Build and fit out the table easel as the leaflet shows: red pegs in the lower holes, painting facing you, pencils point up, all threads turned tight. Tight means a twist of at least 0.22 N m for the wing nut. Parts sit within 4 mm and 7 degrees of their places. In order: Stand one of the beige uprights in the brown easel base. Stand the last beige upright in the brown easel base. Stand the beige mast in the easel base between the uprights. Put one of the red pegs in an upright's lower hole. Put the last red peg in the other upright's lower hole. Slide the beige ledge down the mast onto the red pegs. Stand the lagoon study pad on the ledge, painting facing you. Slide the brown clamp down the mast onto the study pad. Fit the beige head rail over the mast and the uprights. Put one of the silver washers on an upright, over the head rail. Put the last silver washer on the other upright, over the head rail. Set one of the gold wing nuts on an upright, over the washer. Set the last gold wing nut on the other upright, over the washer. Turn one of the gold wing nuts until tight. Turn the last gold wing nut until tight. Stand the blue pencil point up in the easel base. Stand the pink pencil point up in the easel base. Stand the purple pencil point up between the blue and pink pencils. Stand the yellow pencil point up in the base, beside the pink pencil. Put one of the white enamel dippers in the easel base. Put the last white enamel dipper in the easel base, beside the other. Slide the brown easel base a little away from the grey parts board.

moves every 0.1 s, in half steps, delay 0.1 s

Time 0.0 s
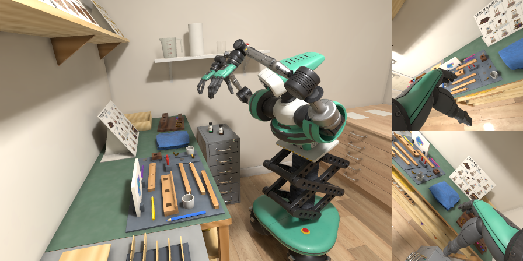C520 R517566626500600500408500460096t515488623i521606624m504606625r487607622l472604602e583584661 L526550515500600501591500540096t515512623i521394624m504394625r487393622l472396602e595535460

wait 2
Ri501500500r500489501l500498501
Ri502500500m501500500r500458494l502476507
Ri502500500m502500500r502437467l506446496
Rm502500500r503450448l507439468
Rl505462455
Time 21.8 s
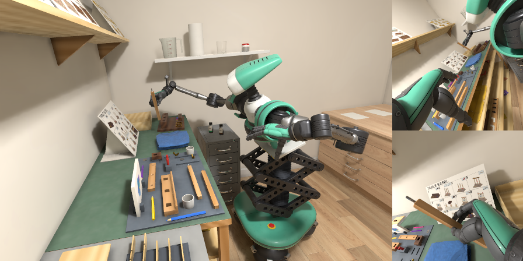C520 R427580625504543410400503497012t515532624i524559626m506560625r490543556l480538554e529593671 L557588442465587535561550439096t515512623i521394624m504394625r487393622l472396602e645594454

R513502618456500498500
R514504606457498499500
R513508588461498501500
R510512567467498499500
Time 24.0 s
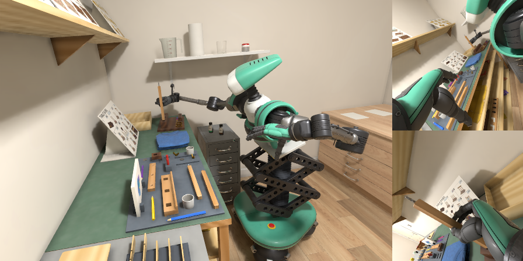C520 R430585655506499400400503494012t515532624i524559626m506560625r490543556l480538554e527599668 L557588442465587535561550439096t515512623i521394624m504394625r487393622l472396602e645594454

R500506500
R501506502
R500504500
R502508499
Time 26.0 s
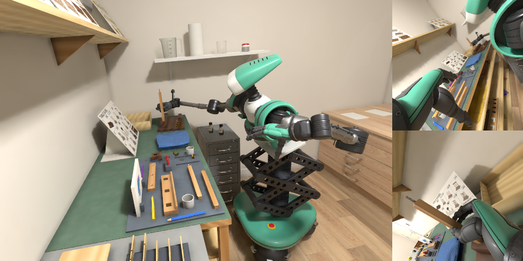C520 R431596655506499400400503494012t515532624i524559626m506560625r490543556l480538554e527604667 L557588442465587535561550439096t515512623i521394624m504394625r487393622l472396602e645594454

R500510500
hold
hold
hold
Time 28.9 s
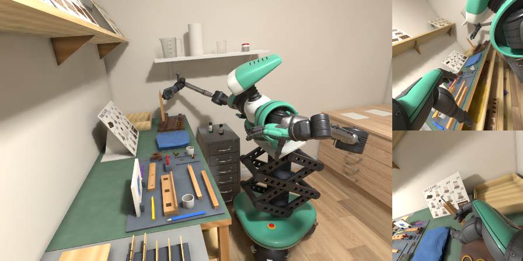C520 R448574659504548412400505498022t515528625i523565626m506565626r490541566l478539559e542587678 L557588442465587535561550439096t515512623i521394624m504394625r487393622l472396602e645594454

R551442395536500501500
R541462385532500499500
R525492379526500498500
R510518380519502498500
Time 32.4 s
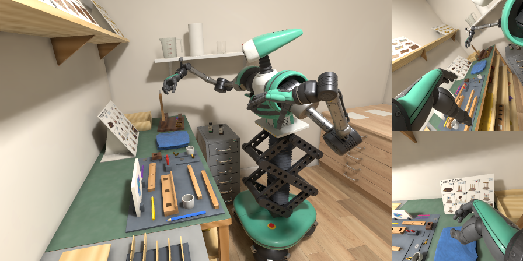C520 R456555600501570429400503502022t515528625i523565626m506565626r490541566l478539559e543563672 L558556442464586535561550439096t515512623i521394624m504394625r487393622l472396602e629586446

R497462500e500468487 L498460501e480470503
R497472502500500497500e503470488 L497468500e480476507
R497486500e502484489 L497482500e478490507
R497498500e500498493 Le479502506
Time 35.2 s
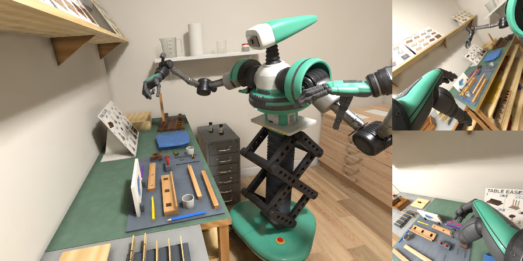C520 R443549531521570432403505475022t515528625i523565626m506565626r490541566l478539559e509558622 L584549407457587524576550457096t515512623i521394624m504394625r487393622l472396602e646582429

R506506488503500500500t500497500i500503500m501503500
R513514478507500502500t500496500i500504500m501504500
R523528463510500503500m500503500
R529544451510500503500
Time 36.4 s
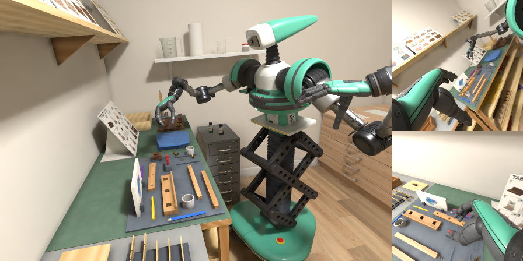C520 R462582500515586451403504478030t515524625i523569626m506569626r490541566l478539559e505571604 L584549407457587524576550457096t515512623i521394624m504394625r487393622l472396602e646582429

R553580418525500506500
R553580418528500507500e489520406
R552578416532502509500e492514396
R555578417532502509500e499512388
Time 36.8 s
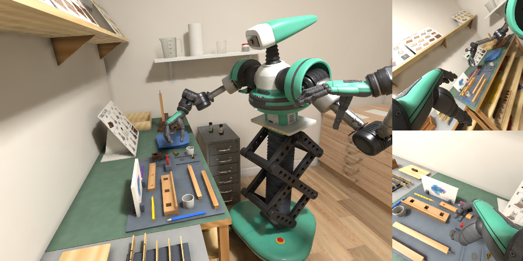C520 R473598484510594467402503479030t515524625i523569626m506569626r490541566l478539559e503576585 L584549407457587524576550457096t515512623i521394624m504394625r487393622l472396602e646581429

R555574419533502511500
R549568429533502511500
R543558441529502508500
R534550455525502506500
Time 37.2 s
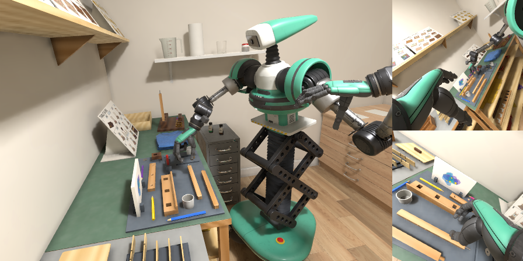C520 R482612471504599487402501480030t515524625i523569626m506569626r490541566l478539559e505577568 L584549407457587524576550457096t515512623i521394624m504394625r487393622l472396602e646582429

R523540470516500505500
R512530483510500503500
R505518494
R502506499
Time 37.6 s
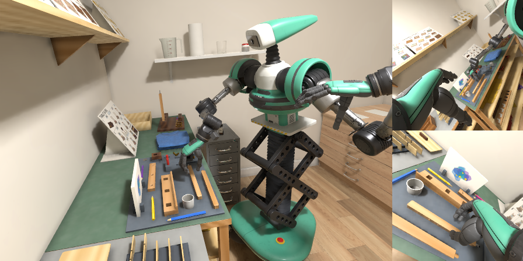C520 R487620465500600500402500481030t515524625i523569626m506569626r490541566l478539559e509578556 L584549407457587524576550457096t515512623i521394624m504394625r487393622l472396602e646582429

hold
hold
hold
R499506498
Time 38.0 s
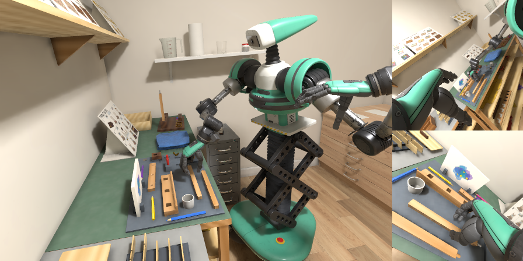C520 R487621465500600500402500481030t515524625i523569626m506569626r490541566l478539559e509578555 L584549407457587524576550457096t515512623i521394624m504394625r487393622l472396602e646582429

R499516498501500502500
R499526498
R500530497
R499528498e503504500
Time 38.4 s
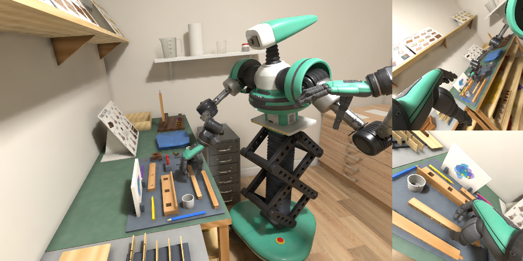C520 R487626464499600501402500481030t515524625i523569626m506569626r490541566l478539559e510580555 L584549407457587524576550457096t515512623i521394624m504394625r487393622l472396602e646582429

R502524499e501502502
R500518500
R501514502
hold
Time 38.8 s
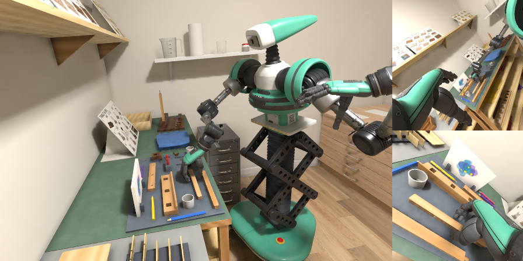C520 R487630464499600501402500481030t515524625i523569626m506569626r490541566l478539559e511580555 L584549407457587524576550457096t515512623i521394624m504394625r487393622l472396602e646582429

R500502500
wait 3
Rt500507500i500493500m500494500
hold
Rt500506500i500493500m500494500
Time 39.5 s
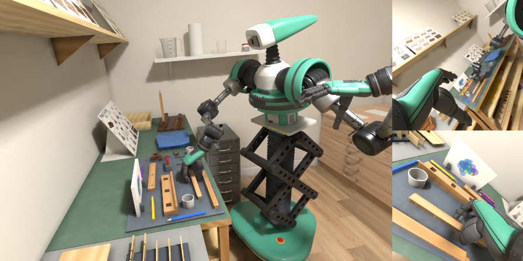C520 R487630464499600501402500481027t515526625i524568626m506568626r490541566l478539559e511580555 L584549407457587524576550457096t515512623i521394624m504394625r487393622l472396602e646582429

Rt500505500i500493500m500494500
Rt500505500i500493500m500494500
Rt500501499i500496499m500499499
Rt501511496i499494497m500496497r500500499l501500499
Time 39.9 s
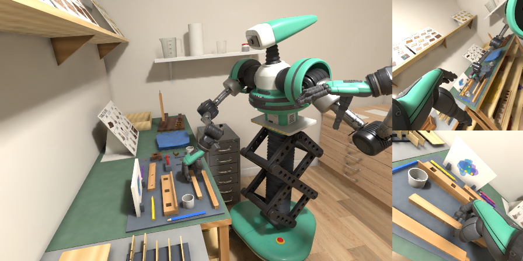C520 R487630464499600500402499481015t515531625i524560627m506561626r490541566l478539559e511580555 L584549407457587524576550457096t515512623i521394624m504394625r487393622l472396602e646582429

Rt502522492i498490495m500492495r500500497l501500497
Rt503528489i497487495m499489495
Rm499489495r500500497l501500497
R500494500r500500497l501500498
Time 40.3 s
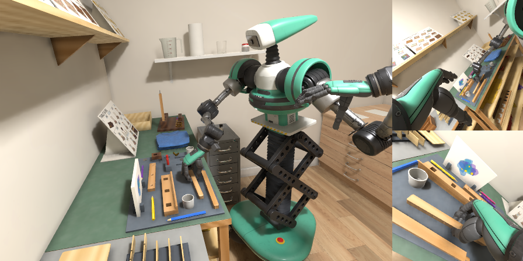C520 R487630464499600501402500481012t515532624i524559625m506560625r490540564l479539557e511580555 L584549407457587524576550457096t515512623i521394624m504394625r487393622l472396602e646582429

R500488500t503525491i498486495l501500498
R500478500r500500497l500500498
R501468502
R501462502r500500497l500500498
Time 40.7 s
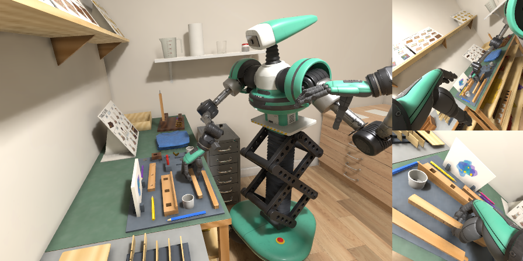C520 R487628464499600500402500481012t515533624i523560626m506560625r490540561l479539554e510580555 L584549407457587524576550457096t515512623i521394624m504394625r487393622l472396602e646582429

R500460500
R497466500
R500474500r500501498l500501499
R500484500
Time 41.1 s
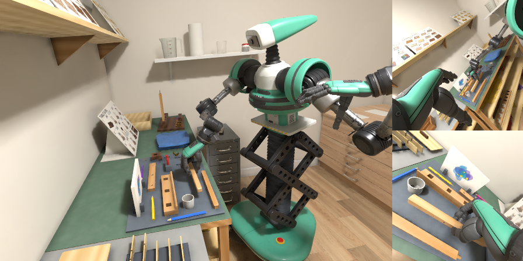C520 R487621464499600500402499481012t515533624i523560626m506560625r490540558l479539552e509578555 L584549407457587524576550457096t515512623i521394624m504394625r487393622l472396602e646582429

R500490500
R500496500r499501499l500501499
hold
hold
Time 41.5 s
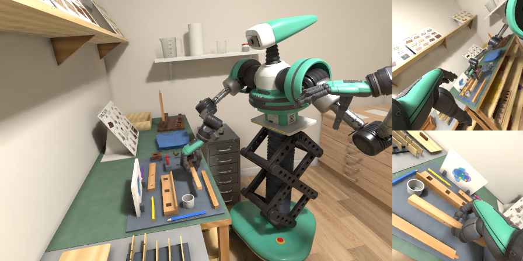C520 R487619464499600501402500481012t515533624i523560626m506560625r490541556l478541551e509577555 L584549407457587524576550457096t515512623i521394624m504394625r487393622l472396602e646582429

Rr500501500l501499502
hold
hold
Rl501498502
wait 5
R500486510500498500500
R498472524
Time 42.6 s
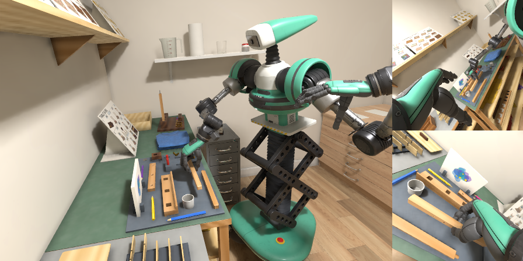C520 R487619464499600501402500481012t515533624i523560626m506560625r490542557l479538554e509577555 L584549407457587524576550457096t515512623i521394624m504394625r487393622l472396602e646582429

R493460545501498502500e477488540
R491452564503498500500e473484555
R487444590506496501500e472484576
R486436608506496501500e474482592
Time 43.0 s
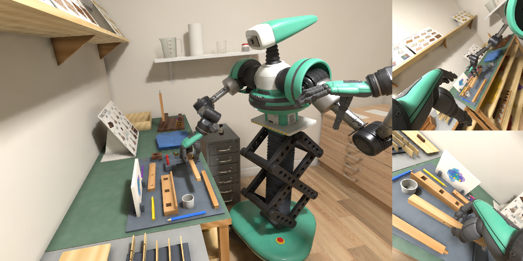C520 R486610474499600501402499479012t515533624i523560626m506560625r490542557l479538554e504575566 L584549407457587524576550457096t515512623i521394624m504394625r487393622l472396602e646582429

R484436619507496500500e478478601
R481436622507498500500e485474601
R479440623510498500500e491470602
R479442623510498500500e498466601
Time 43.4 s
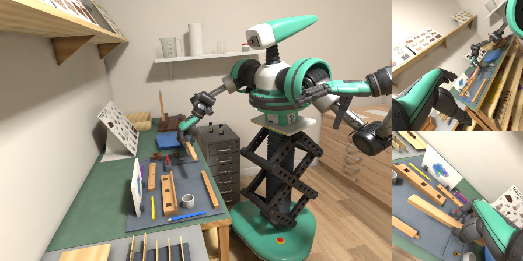C520 R482599494498600504403499477012t515533624i523560626m506560625r490542557l479538554e500571581 L584549407457587524576550457096t515512623i521394624m504394625r487393622l472396602e646582429

R478442624513498500500
R478444624513498500500
R478446624513498500500
R476448625513498500500
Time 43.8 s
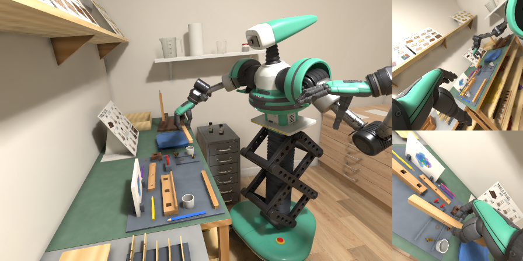C520 R477587522497599512403500476012t515533624i523560626m506560625r490542557l479538554e502562607 L584549407457587524576550457096t515512623i521394624m504394625r487393622l472396602e646582429

R474450626516498501500
R474452626516500501500
R473452625516500501500e557436593
R473452625516500501500
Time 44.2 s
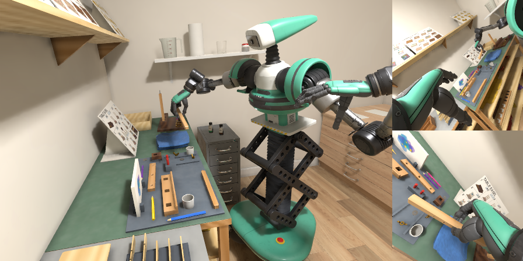C520 R472577547496598521403501475012t515533624i523560626m506560625r490542557l479538554e512552627 L584549407457587524576550457096t515512623i521394624m504394625r487393622l472396602e646582429

R472454623516500501500
R472456623518502501500
R470458624518502501500
R470460624520502503500
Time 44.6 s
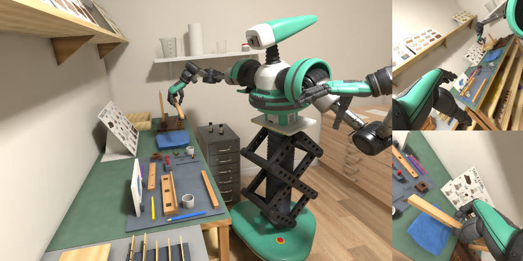C520 R466568573495594533403503476012t515533624i523560626m506560625r490542557l479538554e526539641 L584549407457587524576550457096t515512623i521394624m504394625r487393622l472396602e646582429

R469464626520502503500
R469464626521502504500
R466466625521502504500
R466470625522502503500e555470517
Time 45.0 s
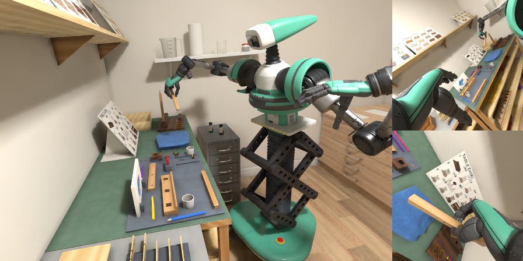C520 R460561595494590543403505477012t515533624i523560626m506560625r490542557l479538554e537531647 L584549407457587524576550457096t515512623i521394624m504394625r487393622l472396602e646582429

R466474625524502505500e546478511
R464474626524502505500
R464478626526504505500
R463484627529504506500
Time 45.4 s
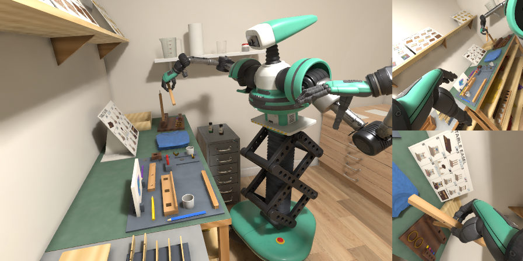C520 R452555624492581559402505479012t515533624i523560626m506560625r490542557l479538554e548525649 L584549407457587524576550457096t515512623i521394624m504394625r487393622l472396602e646582429

R462490626530504507500
R459494625530504507500
R459500625533504508500
R459506625536504508500
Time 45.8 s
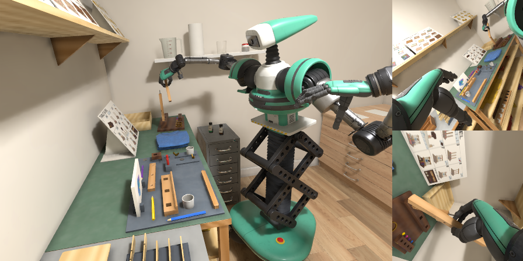C520 R443552651491567574401505484012t515533624i523560626m506560625r490542557l479538554e550523649 L584549407457587524576550457096t515512623i521394624m504394625r487393622l472396602e646582429

R458518624540504510500
R455532621543504511500
R454548616546504511500
R457564609547504513500
